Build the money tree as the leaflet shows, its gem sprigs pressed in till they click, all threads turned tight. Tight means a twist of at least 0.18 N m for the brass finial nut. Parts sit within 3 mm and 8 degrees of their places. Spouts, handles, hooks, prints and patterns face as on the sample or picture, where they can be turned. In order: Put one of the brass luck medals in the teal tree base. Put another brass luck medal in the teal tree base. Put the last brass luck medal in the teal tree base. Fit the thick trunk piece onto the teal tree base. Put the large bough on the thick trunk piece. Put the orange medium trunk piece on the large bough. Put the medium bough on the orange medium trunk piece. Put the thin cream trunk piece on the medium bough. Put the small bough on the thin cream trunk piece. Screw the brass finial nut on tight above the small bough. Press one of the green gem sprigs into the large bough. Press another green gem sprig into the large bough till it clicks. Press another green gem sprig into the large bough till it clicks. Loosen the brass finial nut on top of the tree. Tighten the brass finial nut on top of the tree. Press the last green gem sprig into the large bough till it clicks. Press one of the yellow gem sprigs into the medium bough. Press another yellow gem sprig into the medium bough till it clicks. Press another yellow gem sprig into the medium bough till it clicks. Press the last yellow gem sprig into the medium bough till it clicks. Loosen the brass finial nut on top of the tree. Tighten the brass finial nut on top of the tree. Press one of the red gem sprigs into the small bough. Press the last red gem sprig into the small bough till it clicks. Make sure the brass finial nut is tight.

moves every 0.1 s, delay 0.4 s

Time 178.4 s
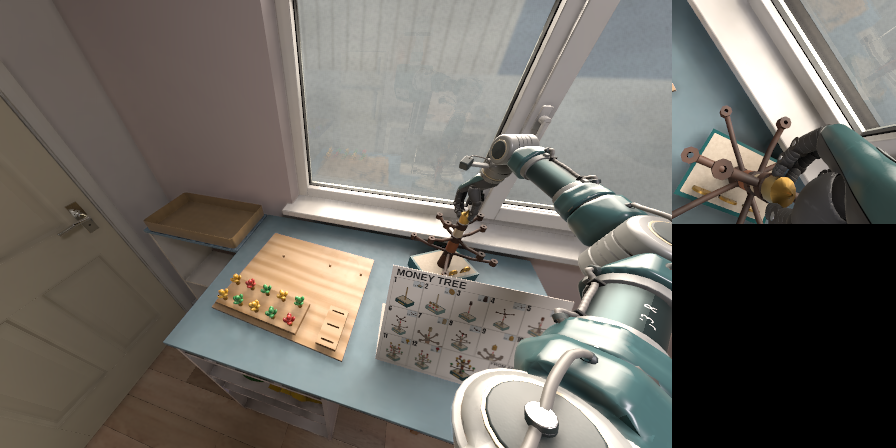C540 R599607386500594467499533594024t514528624i524566625m506569625r490540561l479540555e603559296 E470540

R501499495500559499500t502512497r500501499l500501499
R500499495500560499500t501514496i499494498m500493497r500502499l500501499e487506518
R499499495501556500500t501515496i499493498m500492497e486505518
R499499496500535500500e489504513
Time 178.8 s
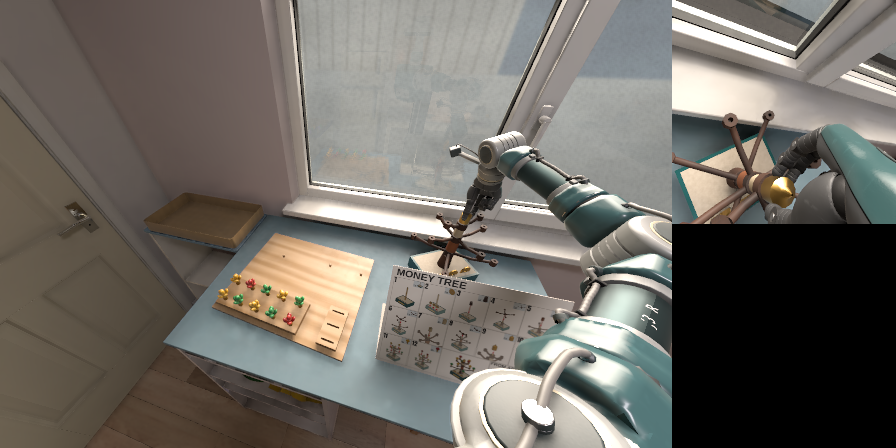C540 R599607386474594479572533560025t514527624i523567625m506568625r490540557l478540552e602560297 E470540

R500499497500512500500t502516495i499492498m500491497r499501500e494503508
Rt502517495
Rm500490497
hold
